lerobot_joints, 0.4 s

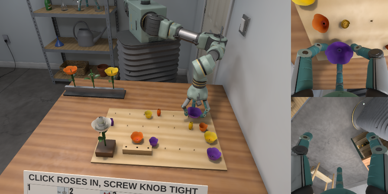R joints -1 137 7 108 -73 97 78, 348 -399 344, 0 0 -100, 0 100 0, 142, tips 0 -82 147, 71 41 147, -71 41 147. L joints 99 133 -97 96 -132 110 -71, 24 696 59, 0 0 -100, 100 2 0, 65, tips 0 40 146, 36 -20 146, -35 -20 146. Torso joints 312. Base. Camera 492 1307 672, -28 -76 -58, -94 34 0
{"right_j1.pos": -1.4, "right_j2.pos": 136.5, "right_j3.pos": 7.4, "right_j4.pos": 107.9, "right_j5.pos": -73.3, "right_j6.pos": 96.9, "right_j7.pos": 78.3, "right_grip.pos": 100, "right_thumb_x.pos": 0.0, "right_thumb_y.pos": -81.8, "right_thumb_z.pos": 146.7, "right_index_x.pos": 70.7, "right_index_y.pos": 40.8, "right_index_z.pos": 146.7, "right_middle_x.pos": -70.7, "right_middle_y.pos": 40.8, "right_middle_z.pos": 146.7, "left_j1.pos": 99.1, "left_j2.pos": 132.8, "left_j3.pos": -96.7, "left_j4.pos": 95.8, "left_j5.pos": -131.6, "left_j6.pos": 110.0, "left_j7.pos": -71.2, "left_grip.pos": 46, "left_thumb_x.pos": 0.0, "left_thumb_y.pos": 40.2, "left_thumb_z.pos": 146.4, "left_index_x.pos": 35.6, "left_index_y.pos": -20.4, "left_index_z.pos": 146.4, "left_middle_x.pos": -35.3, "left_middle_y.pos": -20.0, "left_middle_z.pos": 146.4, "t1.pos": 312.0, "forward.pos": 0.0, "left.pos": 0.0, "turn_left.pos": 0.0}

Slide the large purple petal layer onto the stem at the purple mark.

{"right_j1.pos": -1.4, "right_j2.pos": 136.4, "right_j3.pos": 7.4, "right_j4.pos": 108.0, "right_j5.pos": -73.3, "right_j6.pos": 96.7, "right_j7.pos": 78.5, "right_grip.pos": 100, "right_thumb_x.pos": 0.0, "right_thumb_y.pos": -81.8, "right_thumb_z.pos": 146.7, "right_index_x.pos": 70.7, "right_index_y.pos": 40.8, "right_index_z.pos": 146.8, "right_middle_x.pos": -70.7, "right_middle_y.pos": 40.8, "right_middle_z.pos": 146.8, "left_j1.pos": 95.5, "left_j2.pos": 129.2, "left_j3.pos": -85.1, "left_j4.pos": 109.4, "left_j5.pos": -133.4, "left_j6.pos": 123.9, "left_j7.pos": -52.3, "left_grip.pos": 36, "left_thumb_x.pos": 0.0, "left_thumb_y.pos": 37.9, "left_thumb_z.pos": 146.5, "left_index_x.pos": 32.3, "left_index_y.pos": -18.7, "left_index_z.pos": 145.7, "left_middle_x.pos": -32.8, "left_middle_y.pos": -19.5, "left_middle_z.pos": 146.7, "t1.pos": 312.9, "forward.pos": 0.0, "left.pos": 0.0, "turn_left.pos": 0.0}
